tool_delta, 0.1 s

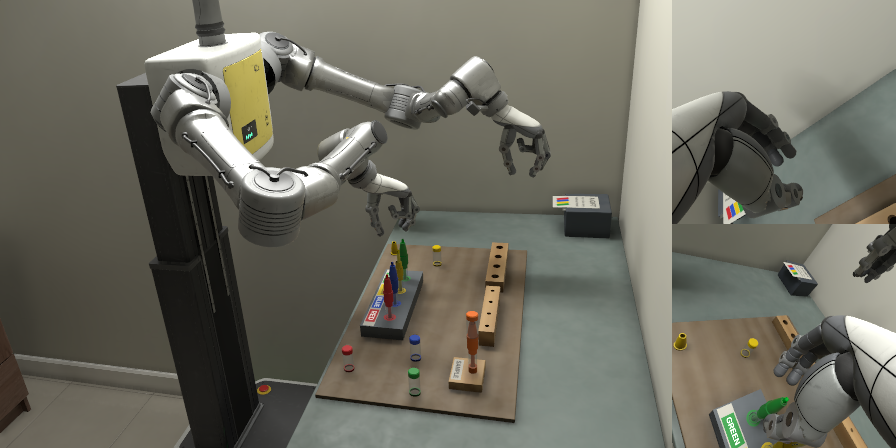R 65 623 1312, 1 100 1, 94 -1 35, 42, tips 14 22 134, 26 80 136, 6 80 135, -11 44 71. L 371 535 1366, 0 100 0, -96 0 28, 28, tips 15 -29 134, 26 -72 136, 7 -73 135, -11 -44 71. Camera 793, -4 42 91, 100 10 0

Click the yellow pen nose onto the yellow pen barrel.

R547520514501500493501t499500500i500500500m500501500r500500500 L500500500500500500501t500500500i500500500m500501499r500500500
